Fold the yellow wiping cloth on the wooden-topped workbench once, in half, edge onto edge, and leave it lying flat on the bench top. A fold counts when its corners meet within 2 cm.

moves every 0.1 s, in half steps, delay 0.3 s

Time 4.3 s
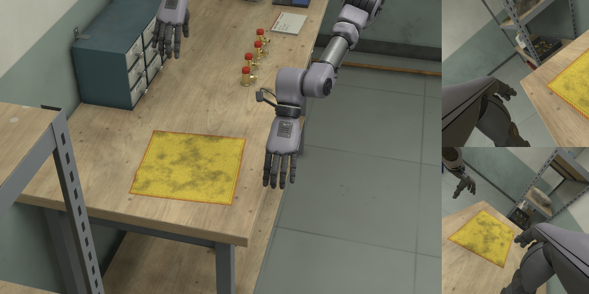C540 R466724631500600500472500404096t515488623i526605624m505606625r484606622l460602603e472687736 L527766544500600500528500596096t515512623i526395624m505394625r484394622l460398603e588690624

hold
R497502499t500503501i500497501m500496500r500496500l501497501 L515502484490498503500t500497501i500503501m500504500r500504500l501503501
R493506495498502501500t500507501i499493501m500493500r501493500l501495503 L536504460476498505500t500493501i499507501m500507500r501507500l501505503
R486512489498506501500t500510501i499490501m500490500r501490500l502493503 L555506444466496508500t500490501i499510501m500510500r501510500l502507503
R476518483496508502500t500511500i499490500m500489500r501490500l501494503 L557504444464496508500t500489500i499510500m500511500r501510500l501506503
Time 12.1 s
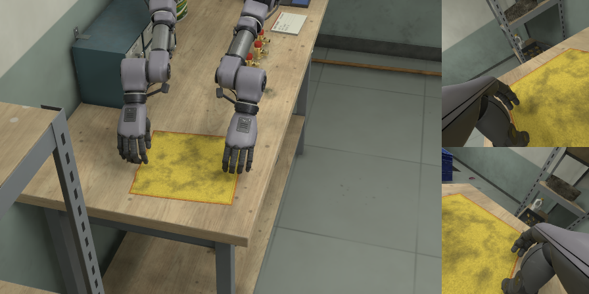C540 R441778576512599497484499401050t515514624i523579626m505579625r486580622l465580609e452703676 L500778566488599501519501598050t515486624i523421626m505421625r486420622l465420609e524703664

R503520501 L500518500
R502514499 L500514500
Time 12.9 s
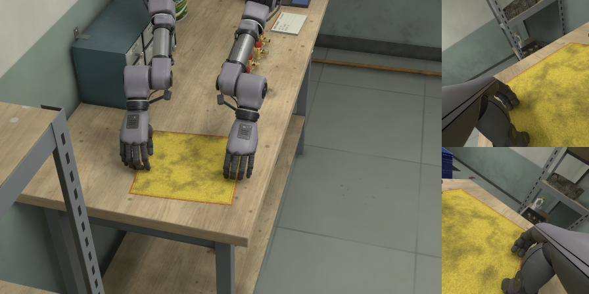C540 R442783576511599497484499401049t515514624i523579626m505578624r486580622l465580609e451701673 L500783565488599501519501598050t515487624i523421626m505422625r486420622l465420609e525702660

Rl501494500 Li499506500l501506500
Rt500505500i499494500m500496501r500495500l501494500 L501506506t500495500i499506500m500505501r500505500l501506500
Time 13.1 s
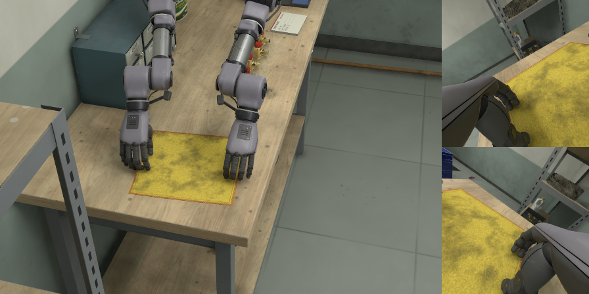C540 R442783576511599497484499401049t515514624i523578626m505577624r486580622l465579609e451701673 L500783565488599501519501598050t515487624i523421626m505423625r486421622l465421609e525702660

R502508508t500504500i499494499m500496500r500495500l501495500 Lt500495500i499506500m500505500r500505500l501505500
Rt500504500i499494499m500496500r500495500l501495500 L502508508i499507500m500505500r500505500l501505500
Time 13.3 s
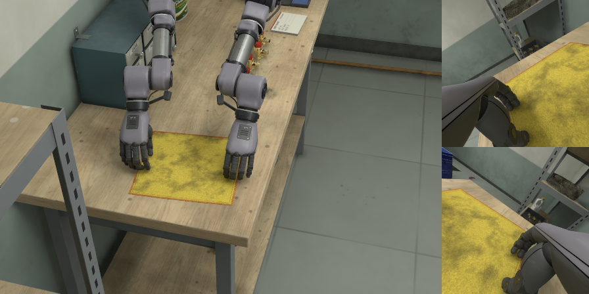C540 R442783575511599496484498401042t515517624i523573626m505575625r487576622l466574609e451701673 L500783565488599501519501598044t515484624i523425626m505425625r487424622l466426609e525702660

R502510508t500504500i499494500m500496500r500495500l501495500 L502510508t500496500i499507500m500505500r500505500l501505500
Rt500504500m500496500r500495500l501495500 Lt500495500i499507500m500505500r500505500l501505500
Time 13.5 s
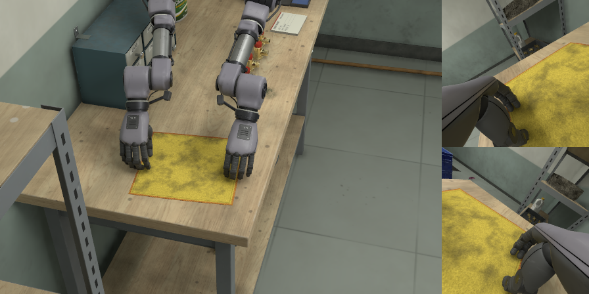C540 R442783575511599496484498401037t515520624i523570626m505573625r487573622l467571609e451701673 L500783565488599501519502598038t515481624i523429626m505427625r487427622l467429609e525702660

Rt500505500i500496500m500496501r500495500l501495500 Li499507499m500505500r500505500l501505500
Rt500505500i499495500m500496501r500495500l501496500 Lt500495500i499507499m500505500r500505500l501504500
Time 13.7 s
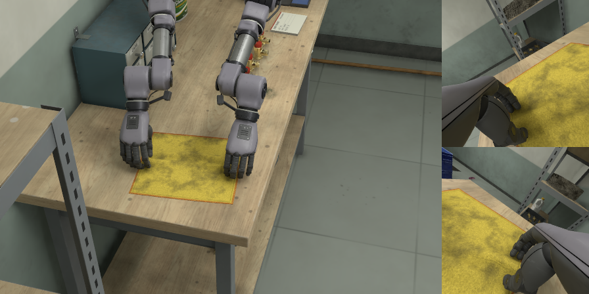C540 R442783575511599496484498401033t515521624i522566625m505570625r487570622l468568609e451701673 L500783565488599501519502598033t515480625i522433626m505429625r487430622l468432609e525702660

R502508508t500505500i500495500m500496501r500495500l501496500 Lt500494500i499506500m500504501r500505500l501504500
R502508508t500505500i500495500m500496501r500495500l501496500 Li500504500m500504500r500505500l501504500
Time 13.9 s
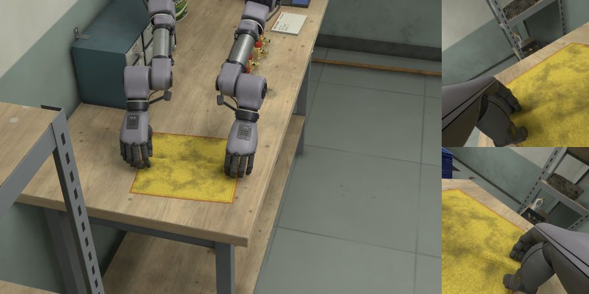C540 R442783575511599497484499401029t515522624i522564625m505568625r487567622l468565609e451701673 L500783565488599501519501598028t515478625i522438626m505432625r487433622l468435609e525702660

Rt500506500i499494500m500496501r500495500l501496500 L502508508t500493500i500505500m500505500r500505500l501504500
Rt500506500i499495500m500496501r500495500l501496500 L502508508t500494500i499506500m500505500r500505500l501504500
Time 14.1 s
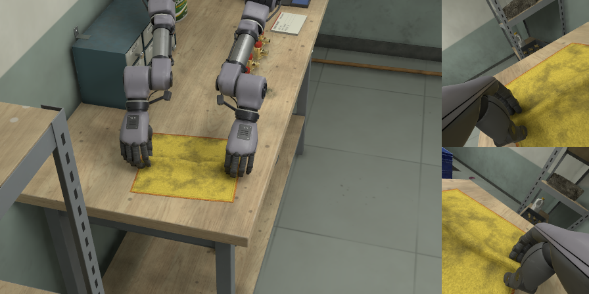C540 R442783575511599497484498401024t515525625i522562625m505566625r488565622l469563609e451701673 L500783565488599501519501598024t515476625i521441625m505434625r488436622l469437609e525702660

Rt500506500i499494500m500496501r500494500l501495500 Lt500493500m500504501r500505500l501504500
Rt500506500i499494500m500496501r500494500l501495500 Lt499493499i499506499m500504500r500505500l501505500
